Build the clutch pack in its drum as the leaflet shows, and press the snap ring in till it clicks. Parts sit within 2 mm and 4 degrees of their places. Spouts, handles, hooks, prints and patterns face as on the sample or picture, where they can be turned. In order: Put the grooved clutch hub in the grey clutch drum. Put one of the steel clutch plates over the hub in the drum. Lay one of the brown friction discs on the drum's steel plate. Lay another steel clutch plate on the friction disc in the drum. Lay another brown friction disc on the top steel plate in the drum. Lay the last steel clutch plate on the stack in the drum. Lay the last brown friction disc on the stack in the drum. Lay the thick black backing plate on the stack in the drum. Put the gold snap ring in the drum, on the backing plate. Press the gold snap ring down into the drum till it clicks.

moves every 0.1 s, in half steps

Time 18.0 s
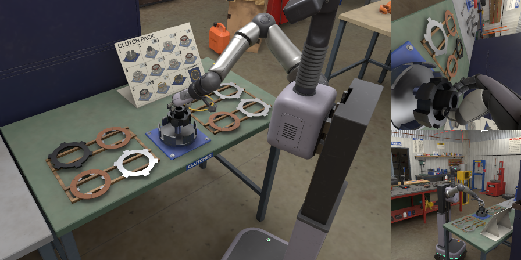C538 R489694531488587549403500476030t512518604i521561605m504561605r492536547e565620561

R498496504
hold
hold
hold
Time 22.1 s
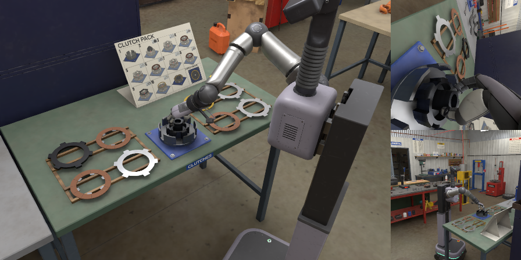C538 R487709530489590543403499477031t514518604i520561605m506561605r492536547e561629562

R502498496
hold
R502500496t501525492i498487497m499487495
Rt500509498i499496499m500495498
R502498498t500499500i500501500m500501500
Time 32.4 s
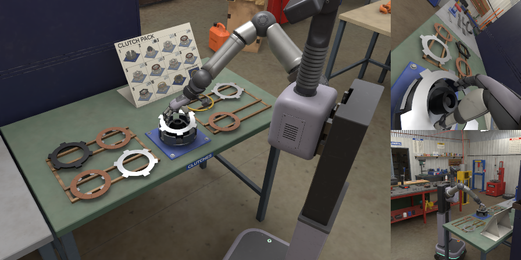C538 R487707531500600500401500484076t512495605i520583606m504583606r492534556e564617557

Ri500502500
Ri500505499m498533487
Rm499534487
Rt505468483i500504499m499535486
Rt505468483i499505499m500535486
R502502498t506467482i499507498m500537485
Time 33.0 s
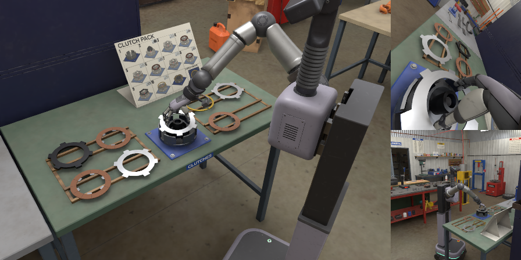C538 R487708531500600500401500484076t512495605i520584606m504584606r492534556e564617557

R502508498i499508497
R502514498
R502516498i500508497
R500512498500498500500t500492497i500498500m500506498
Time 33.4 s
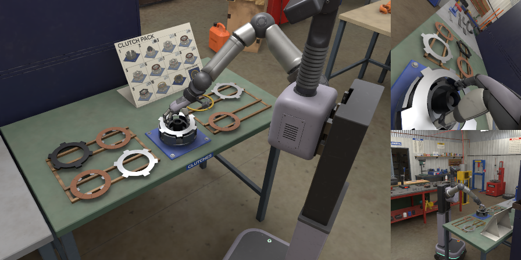C538 R487710531500600501401500484076t514497605i519586605m506585606r492534556e563619558

R500508498t499499499i501497500m500499499
Rt499500499i501496500m500497499
R502498498t499502500i500499500m500498500
R502496498t500511503i500496502m500494501r500500498
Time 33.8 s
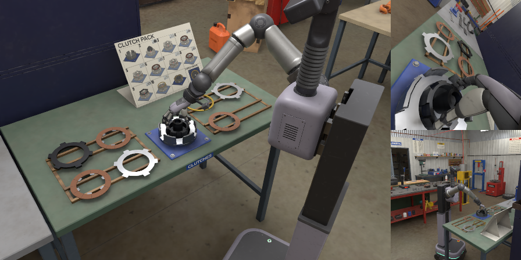C538 R487711531500600500401500484074t513496604i520582605m506583605r492534556e563620558

Rt500519503i499492502m500491501
R500496498t500499499i500498499m500499500r500500501
Rt500497499i500501499m500499499r500500501
Rt500488497i500505498m500504499
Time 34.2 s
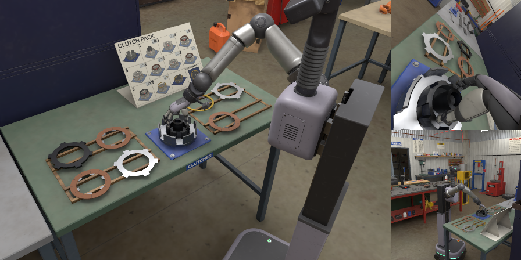C538 R487710531500600500401500484063t513504606i520579606m506579605r492534555e563619558

Rt500498500i500501500m500499500
Rt500496499i500501500m500502501
Rm500501500
hold
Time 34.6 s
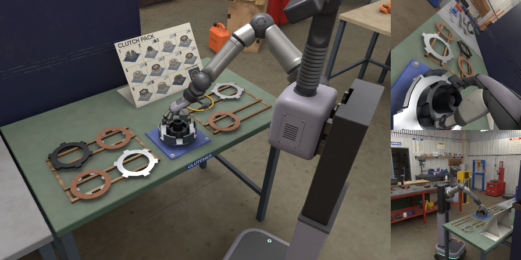C538 R487710531500600500401500484070t513498605i520581606m506580605r492534555e563619558

hold
R502498496
hold
hold
hold
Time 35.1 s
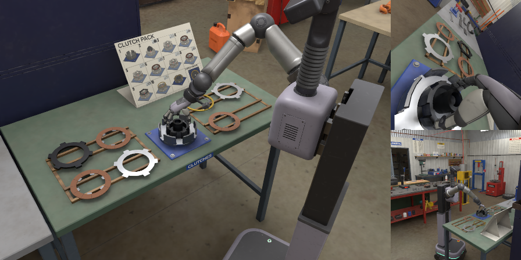C538 R487710531500600500401500483071t513498605i520581606m506580605r492534555e563619558

R500494498t500503500i500497500m500495500
R502488498t500504500i500491500
R502474498t500504500m500495501
R506464501t500504499i500497499m500495500
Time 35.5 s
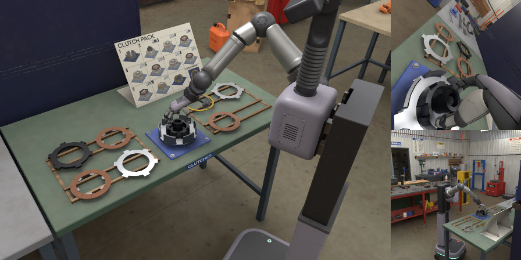C538 R488708531500600500401500484060t513502605i520573606m506575605r492534555e564618557

R517462506t500504500i500498500
R536468516t500504500i500499500
R563480529t500506500i500496500m500497500e563484531
R586490542t500502500i500499500m500499500
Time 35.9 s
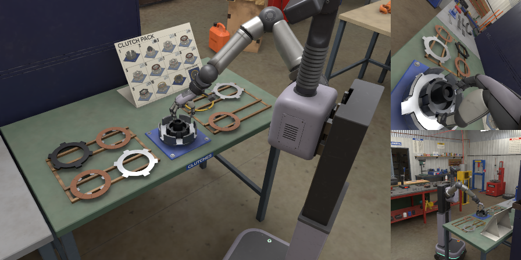C538 R494703535500600500401500484051t513507604i520571605m505571605r492534555e571613559

R603496552m500501500
R613500555m500501500
R617502555
R617508555
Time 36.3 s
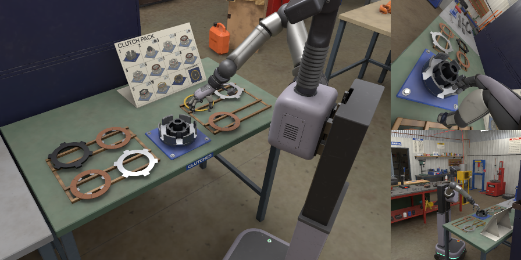C538 R513703545499600500401500484052t513507605i520571606m505572605r492534555e589612567

R615522553
R611536553
R600546545
R581546535
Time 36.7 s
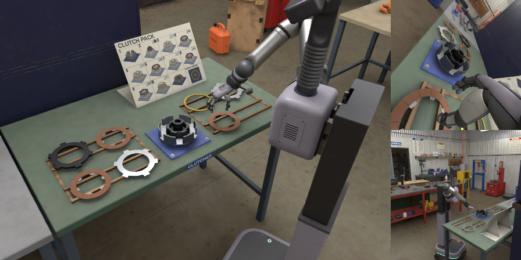C538 R532709554499600500401499484052t513507605i520571606m505572605r492534555e607615570

R554538522500498498500
R531524513
R513512506
hold
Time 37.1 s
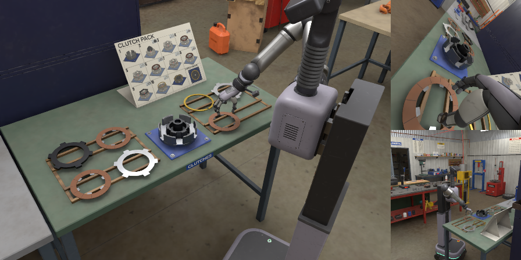C538 R537713556500600500401500483052t513507605i520571606m505572605r492534555e613618571

hold
hold
R500504498
R498510498
R498526498
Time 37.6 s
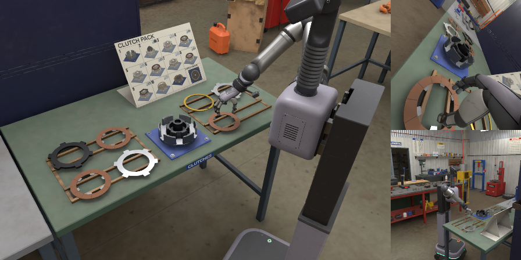C538 R537714556500600500402500483052t513507605i520571606m505572605r492534555e613619572

R498542498
R500554498
R500556498
R500542498
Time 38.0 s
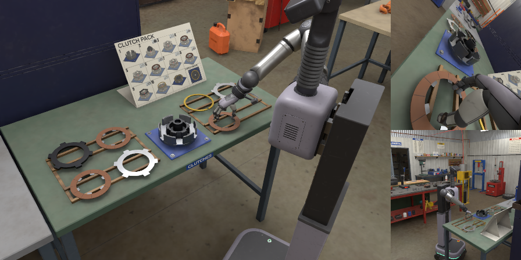C538 R538722556500600500402500483052t513507605i520571606m505572605r492534555e616631577

R498526498t500496500i500505500m500504500
R498512498t500487500i500513500m500513500
R496504498t500483499i500517499m500517500
Rm499517499
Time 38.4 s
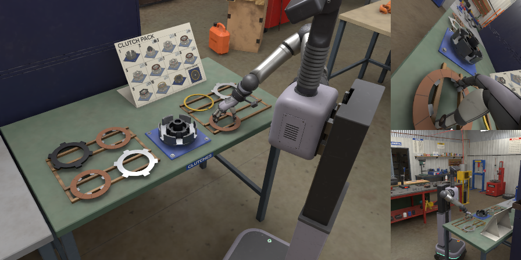C538 R538725556500600500402500483072t512497605i520583606m507580606r492534555e616636579

R494500501t500491498m498516499
R492500501t501490497i501507498m498515498
Rt501488496i501508497m497517497
R490500501t501486496i501509497m496518497
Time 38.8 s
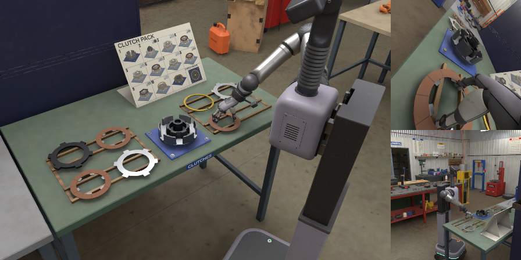C538 R537726556500600500402500482073t512498605i519584606m507582606r492534555e615636579

Rt501484495i501509496m496519496
R490500503t501483494i501510496m495520496
R490500503t502481493i501511496m495521495
R490500503t502480492i501512495m494522494
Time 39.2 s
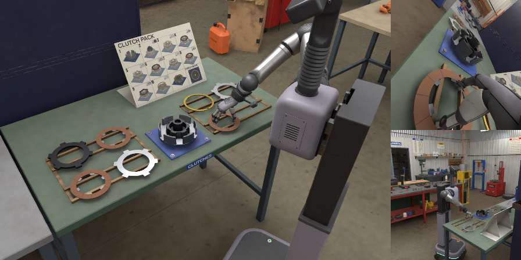C538 R537725555500600500402500482073t512498605i519584606m507583607r492534555e615636579

R490500503t503478492i502513495m494523494
R489496505t502477491i502514494m493525493
R489490505m492526492
R489470505t503476490i502515493m492527491
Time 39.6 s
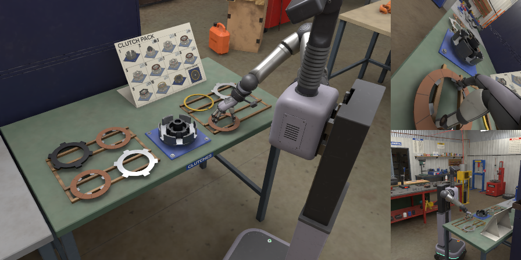C538 R537725555500600500402500482073t513498605i519585606m507584607r492534555e614635579

R490446503t502475490i502516493m491528491
R486420500t501474489m490527490
R485408492t500471488i504515493m492526490
R466408482t501468487e463398450
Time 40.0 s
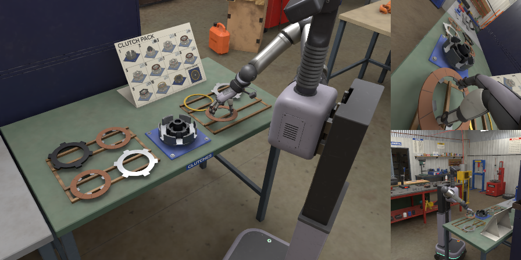C538 R534712555500600500402500482074t513502606i517589604m504589606r492534555e613623574

R441420469t500466485e452430462
R410444456t501464484i506513494m494524490e424462478
R392468444t500463483e395480484
R380484436i507513494
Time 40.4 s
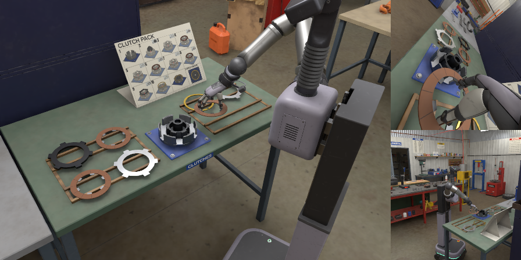C538 R520703548501600500401501483074t512502606i517589604m504589606r492534555e601613569

R375494432t501462482m495524490
R375496432i508513494
R377498432t501461481i508513493
R390500440t501461481i509513493m495525490
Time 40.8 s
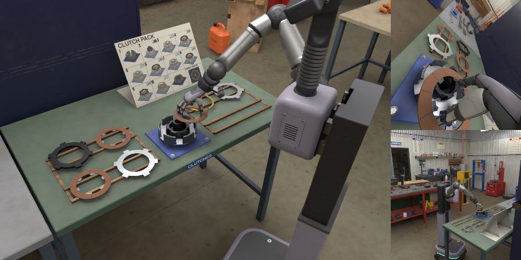C538 R501703538501600500401501483074t513502606i518589604m505589606r492534555e579613563

R407504447
R435512465t502460480i509513493
R460520479t502461481i508511494m495523490
R481520490t501461480i508511494m494523490
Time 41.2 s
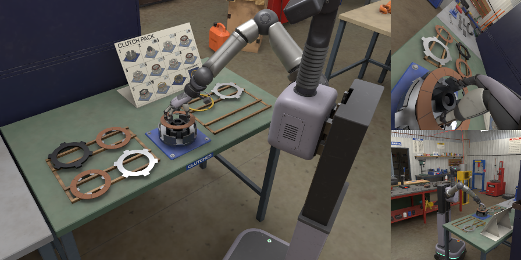C538 R488706531501600500401501483074t514501606i520588605m506588605r492534555e566616557

R494516497t501461480
R500508500
Rt501462480
R500500498i508513493
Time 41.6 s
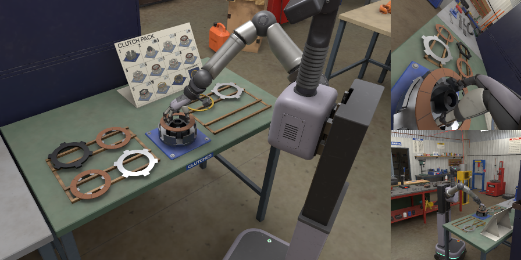C538 R488707531500600500401500483074t514500606i520587605m506586605r492534555e564617557

Rt501462479m493526490
Ri508514493
hold
Rt499463480m492527491
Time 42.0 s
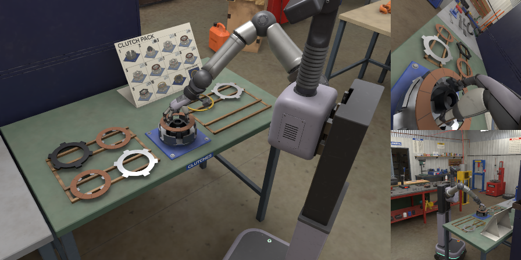C538 R487708531500600500401500483074t514499606i520586605m506586605r492534555e564617557

R500502498t499462479i508516491m492529489
R500508498t499462480m492530489
R500514498i508517491
R500516498t501461480i508517491m491530488
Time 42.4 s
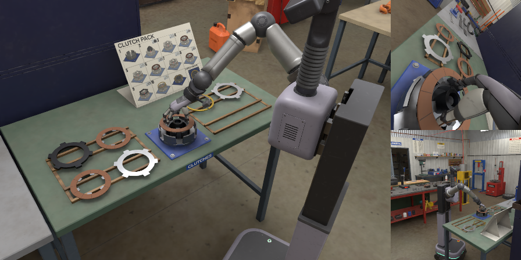C538 R487709531500600500401500483074t513501606i520588605m506588606r492534555e564618557

R500514498t500488497i502500500m498503499
R500510498t500494498i501496501m499498500
R502504498t500496498i500495501m499496500
R502498498i500497500m499496500
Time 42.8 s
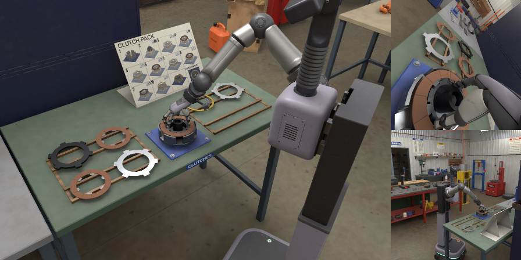C538 R487711531500600500401500483072t513498605i520582607m505585606r492534555e563619558

Ri500500499m500496499
R500494498i500502499m500497500
Ri500503498
Ri500503498
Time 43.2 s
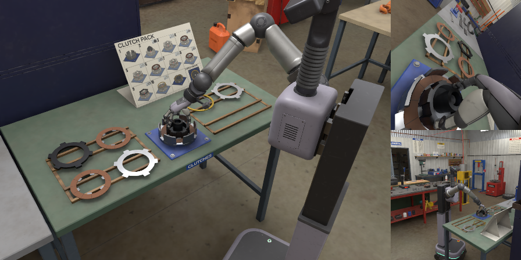C538 R487710531500600500401500483070t513498604i519579607m505581605r492534555e563619557

Ri500504498
Rt500508501m500496500
Rt499500500i501505498m500499500
Ri501503498
Rt500501500i501499499m500498500
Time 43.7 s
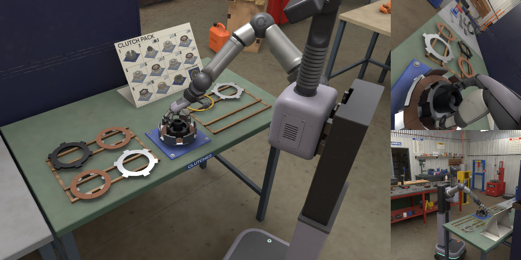C538 R487710531500600500401500483068t512499605i520580607m505580606r492534555e563619557

R500498498t500504500i500496499m500491500
R498496498t500505500i500497498m500490500
Rt500504500m500495500
R496496498t500504500i500495499m500497500
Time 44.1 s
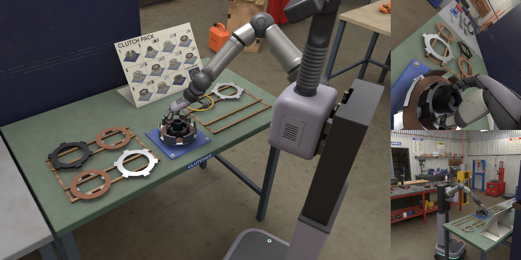C538 R487710531500600500401500483056t513504605i520575606m505571606r492534555e563618557

Rt500504500i500497500
Rt500504500i500496500
Rt500507500m500496499
Rt500502500m500496500
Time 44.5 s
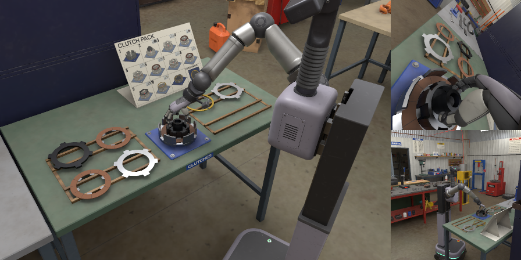C538 R487710531500600500401500483047t513510605i520571606m505568605r492534555e563618557

Rt500504500i500496500m500495500
Rt500504500i500495500m500495500
Rm500495500
Rt500504500i500495500m500495500
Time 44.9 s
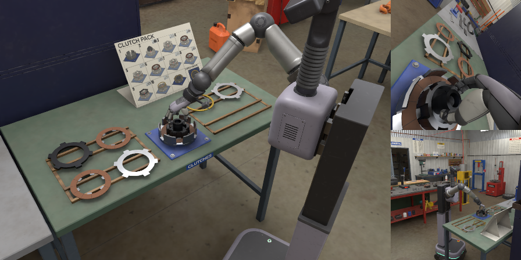C538 R487710531500600500401500483038t513514605i520566606m505562605r492534555e563618557

Rt500504500i500495500m500495500
Rt500504500i500494500m500500499
Rt500499500i500494500
Rt500508499i500496499m500495499
Rt501520495i499491498m500489497r500500498
R502498500t502525493i499489497m500487496
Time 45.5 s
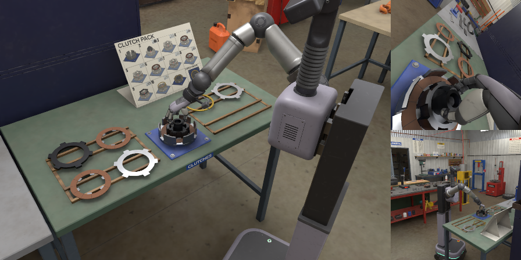C538 R487710531500600500401500483032t513516605i520561605m505560605r492534554e563618557

R502496500r500500497
R500492500t502524493i498488497m499486496
R500490498t502525492i498487496m499485495r500500498
R500486498t502529490i498485496m499484494r500500498
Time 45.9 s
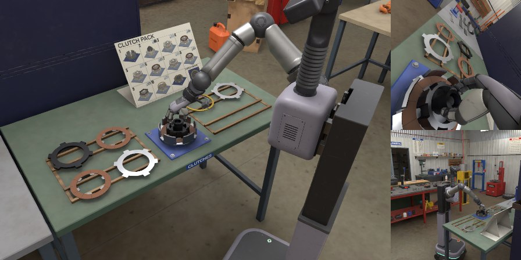C538 R487710531500600500401500483031t513517605i520560605m505560605r492534552e563618557

R500486500t502532488i498484495m500483493r500500498
R500488500t503533487i498484495m500482493r500500498
R500490500r500500498
R498492500t502533487r500501498
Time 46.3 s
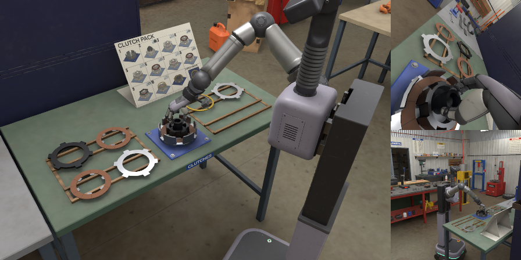C538 R487709531500600500402500483030t514517605i521560605m505560606r492534549e563618556

R498492500
hold
R500492500
R502492498t501533487r500501499
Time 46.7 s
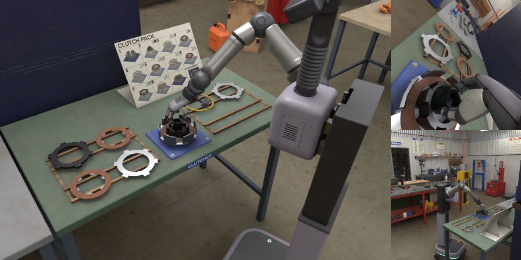C538 R486709531501600500402501483030t514517605i521560605m505560606r492535548e563618556

hold
R502494496
hold
hold
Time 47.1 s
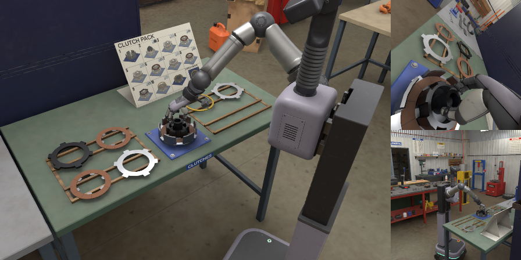C538 R487709531500600500401500483030t514517605i521560605m505560606r492536547e563617556

R502492496
hold
hold
hold
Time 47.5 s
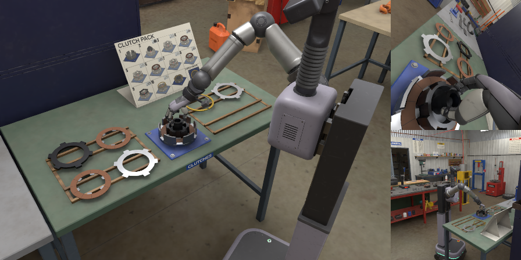C538 R487709531500600500401500483030t514517605i521560605m505560606r492536547e563617556

R502492496500496502500
R503494494500494502500
R504496496
R504498496500496500500
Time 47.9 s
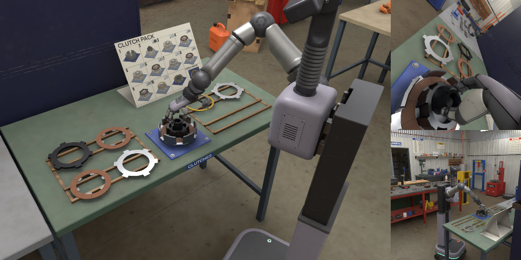C538 R487709531500600500402500480030t514517605i521560605m505560606r492536547e563618557

R504498496
R502498496
R502498496
Rt500525492i498488497m500486495
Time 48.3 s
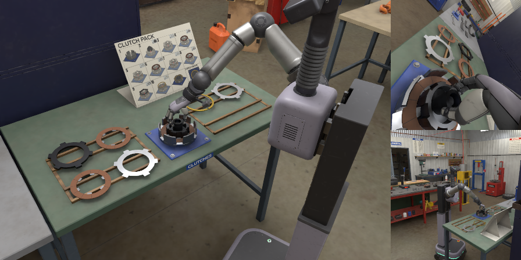C538 R487710531500600500402500479030t513517605i521560605m505560606r492536547e563618557

R502494496t500509498i499496499m500495498
Rt500499500i500501500m500501500
R502492496t500498500i500502500m500502500
Rt500498500i500503500m500503500
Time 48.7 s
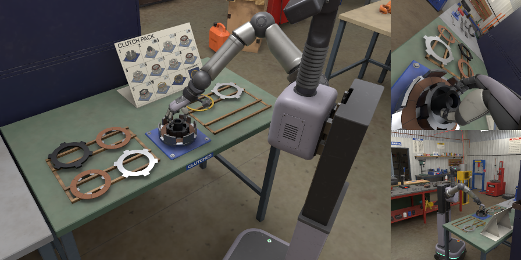C538 R487709531500600500402499479035t513515605i521562605m505562606r492536547e563618557

Rt500497500i500504500m500504500
Rt500490499i500511500m500511499r500499504
Rt500483499i500518500m500517499r500498505
Rt499487500i499513500m500513500r500498505
